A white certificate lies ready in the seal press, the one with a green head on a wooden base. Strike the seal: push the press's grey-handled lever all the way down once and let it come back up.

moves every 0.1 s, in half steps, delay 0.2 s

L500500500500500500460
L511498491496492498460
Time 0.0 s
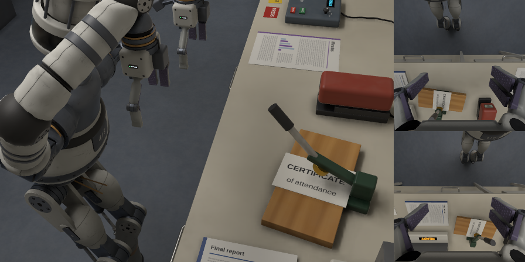C544 R469645423500600500525500597120e422621387 L489657486500600500525500597120e471624546

L528496478492480495460
L547494461487466494500
L560494449480456491460
L568494443476448489460
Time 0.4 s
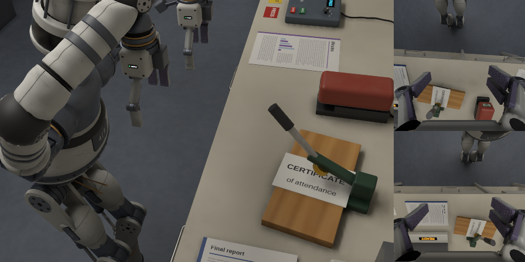C544 R469645423500600500525500597120e422620387 L494656481503600495512505599090e471624543

L572492441475446487460e508500467
L572492441478446488460e507502462
L573492440478446488463e505502459
L572492441477448486500
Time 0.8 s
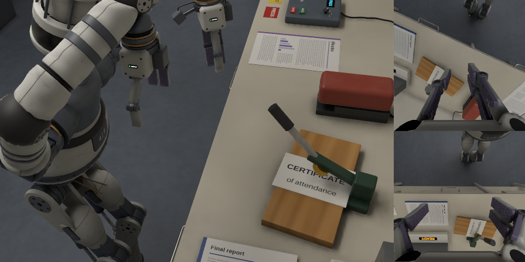C544 R469645424500600500525500597120e422621387 L508654469514598483476520595020e472624535

L574494442475446487500
L574494442475446487500
L573496443477446486500
L572498441477446486500
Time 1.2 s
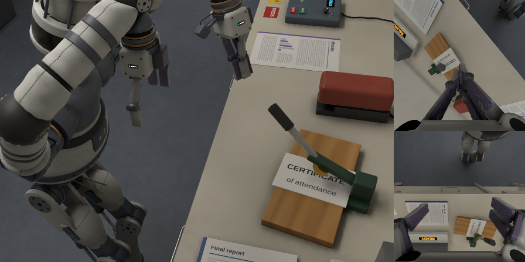C544 R469645423500600500525500597120e422620387 L523653458528593477445536576000e473624524

L572500441477448486500
L564502448478454488500
L551504461484464489500
L532504475489476490500
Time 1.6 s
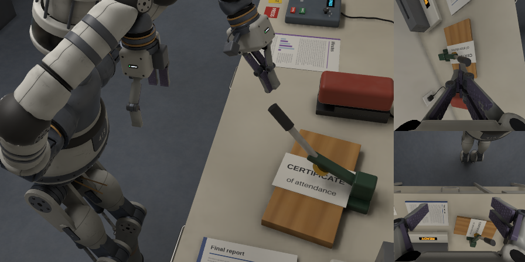C544 R469645423500600500525500597120e422620387 L537653446544587477426550546000e473628509

hold
hold
hold
hold
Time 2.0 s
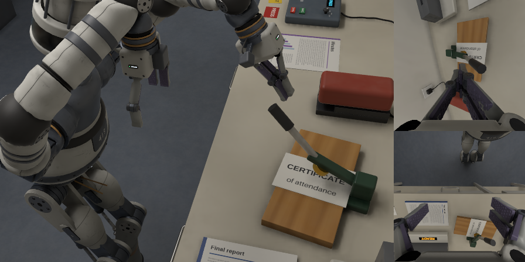C544 R469645423500600500525500597120e422620387 L541654443549584478424554535000e473629505

L501526497e512504516
L501552497
L501568497
L498566501498500501500
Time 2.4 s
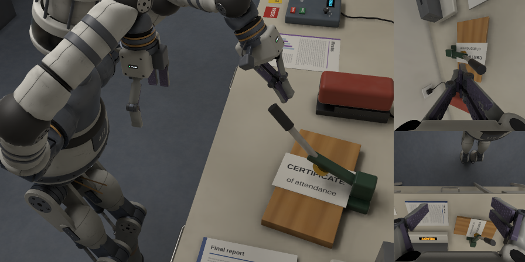C544 R468645423500600500525500597120e422620387 L541657443550584478424555535000e473629507

L486564504
L474558511
L467558516
L467560516501500502500
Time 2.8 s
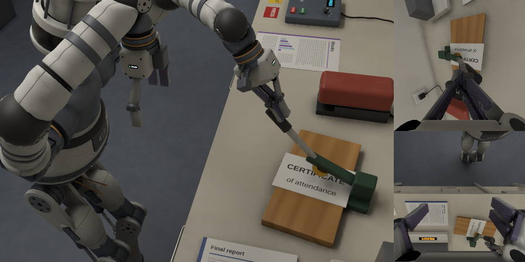C544 R469645423500600500525500597120e422621387 L539672443550583477424555535000e475628515

L471560514e502496522
L474558511e503500517
L479552508e504502510
L484542505
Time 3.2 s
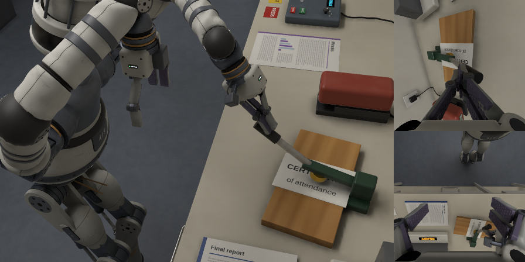C544 R469645423500600500525500597120e422621387 L533683446550583477424555535000e475627519

L488528503
L491522501
hold
hold
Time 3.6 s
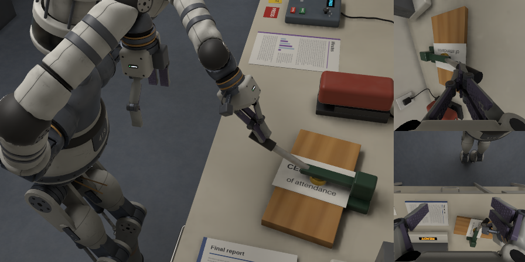C544 R469645424500600500525500597120e422621387 L531690447551583476425556534000e475626521

L494516501
hold
L494516501
L496508500
L499494498
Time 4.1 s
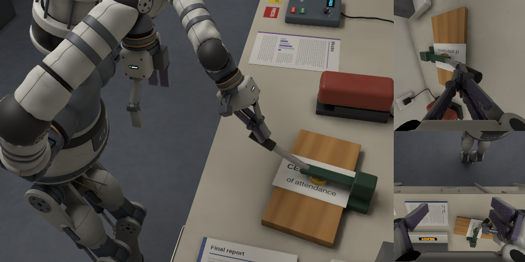C544 R469645423500600500525500597120e422621387 L531690447551583476425556534000e475626521

L507474496
L515448490
L521438489
L527436486
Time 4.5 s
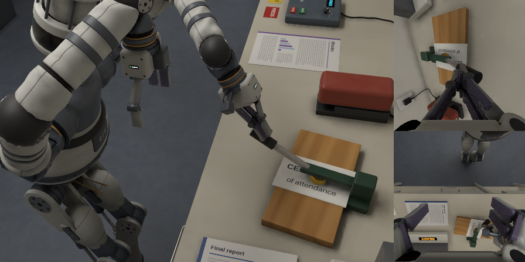C544 R469645423500600500525500597120e422621387 L533685447549584477424554535000e475627520

L531440485e507512477
L531446485e509516473
L528450485
L521450489
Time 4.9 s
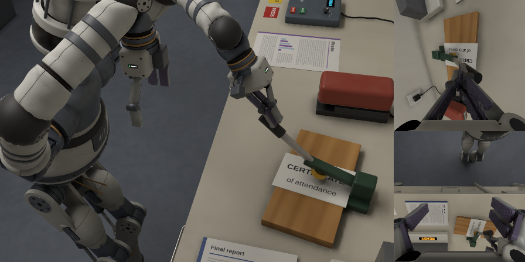C544 R469645424500600500525500597120e422620387 L538673444549584478423554535000e476629515

L510438496
L497426507
L478422521499500498540
L455430537499500498540
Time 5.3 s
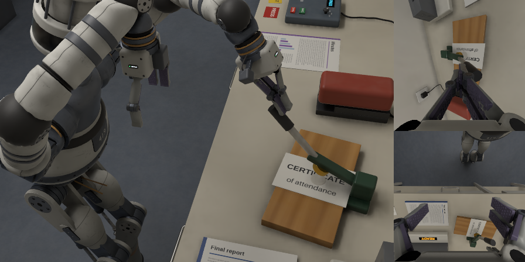C544 R469645423500600500525500597120e422621387 L541662443549584477424554535000e475630510

L441450549500500500540e470456566
L437470551501500502540e476464571
L452486540501500502540e487480558
L477496519501500502540
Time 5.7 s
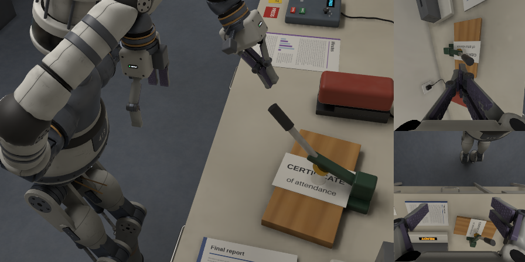C544 R468645423500600500525500597120e422620387 L530649452550584477424555535002e468621521

L494502506501500502540
L500502500501500502540
L500502500501500502540
L500502500500500500540
